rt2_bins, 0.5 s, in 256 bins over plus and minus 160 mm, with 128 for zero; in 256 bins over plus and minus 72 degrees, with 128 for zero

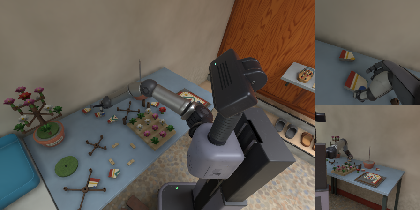R 644 -431 40, 33 9 -94, 27 -96 0, 37, tips 12 5 105, 13 72 105, 6 37 62, -8 34 55. Base. Camera 297 350 867, -4 -72 -69, -100 0 5

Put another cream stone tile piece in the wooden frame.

0 133 130 117 128 128 128 139 128 128 128 128 128 128 128 128 128 128 128 128 128 128 128
